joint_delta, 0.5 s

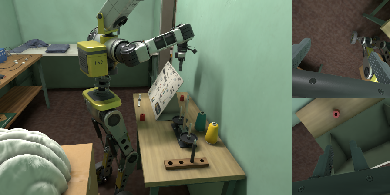R joints 112 20 -120 78 -64 74 94, 517 -111 253, 0 0 -100, -71 -70 0, 32. L joints 137 -12 99 98 -136 -87 -81, 313 463 436, 0 0 -100, 0 -100 0, 110. Torso joints 459. Base. Camera -468 -1072 689, 53 73 -44, 82 -58 2

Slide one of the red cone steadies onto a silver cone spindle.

R367455447397463393649525 B500500500
